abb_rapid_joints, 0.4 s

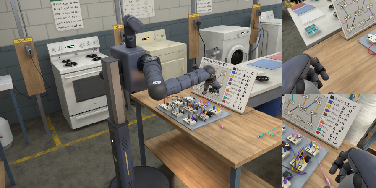R joints 99 121 -95 122 112 -60 -7, 320 -430 274, -6 34 -94, 98 17 0, 13, tips 17 27 107, 17 67 108, 7 43 74, -10 40 66, -21 40 59. L joints -21 46 59 122 90 -98 0, 322 433 271, -6 -34 -94, -98 17 0, 14, tips 17 -27 106, 17 -67 108, 7 -44 74, -10 -40 67, -21 -39 59. Torso joints 820. Base. Camera -643 -1457 865, 42 83 -38, 87 -48 -8
T_ROB_R: MoveAbsJ [99.4,120.8,-95.3,122.5,111.9,-60.5,-7.0], vmax, fine, tool0;
T_ROB_R: g_MoveTo 13.1;
T_ROB_R: Set_thumb [17.2,27.2,106.8];
T_ROB_R: Set_index [17.2,67.4,107.6];
T_ROB_R: Set_middle [6.6,43.1,74.1];
T_ROB_R: Set_ring [-9.8,39.9,65.8];
T_ROB_R: Set_little [-21.1,39.5,59.3];
T_ROB_L: MoveAbsJ [-21.3,46.4,58.8,121.8,90.5,-98.3,0.1], vmax, fine, tool0;
T_ROB_L: g_MoveTo 14.0;
T_ROB_L: Set_thumb [17.3,-26.6,106.3];
T_ROB_L: Set_index [17.2,-67.3,107.7];
T_ROB_L: Set_middle [6.6,-43.9,73.8];
T_ROB_L: Set_ring [-9.9,-40.0,66.7];
T_ROB_L: Set_little [-21.0,-39.4,59.4];
Set_torso [819.9];
Set_base [0.0,0.0,0.0];

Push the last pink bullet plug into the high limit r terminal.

T_ROB_R: MoveAbsJ [99.4,121.0,-95.3,122.5,112.0,-60.6,-7.2], vmax, fine, tool0;
T_ROB_R: g_MoveTo 13.2;
T_ROB_R: Set_thumb [16.9,26.9,106.2];
T_ROB_R: Set_index [17.2,67.3,107.5];
T_ROB_R: Set_middle [6.6,43.7,73.9];
T_ROB_R: Set_ring [-9.8,39.8,65.7];
T_ROB_R: Set_little [-20.9,39.6,59.3];
T_ROB_L: MoveAbsJ [-21.2,46.5,58.6,121.9,90.4,-98.3,0.3], vmax, fine, tool0;
T_ROB_L: Set_thumb [17.3,-26.5,106.3];
T_ROB_L: Set_index [17.2,-67.2,107.6];
T_ROB_L: Set_middle [6.6,-43.8,73.5];
T_ROB_L: Set_ring [-9.9,-40.1,67.1];
T_ROB_L: Set_little [-20.8,-39.5,59.5];
Set_base [-19.8,1.3,-7.9];
